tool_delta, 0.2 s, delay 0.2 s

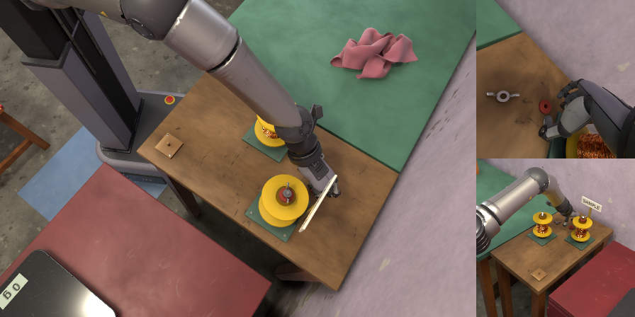R 181 677 199, 0 100 0, 70 0 -72, 27, tips 13 12 91, 13 67 91, 5 37 62, -8 34 55. Base. Camera 703, 1 93 36, 100 -1 0

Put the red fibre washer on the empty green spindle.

R501503511500500500499t500500500i500500500m500500500r500500500 B500500500
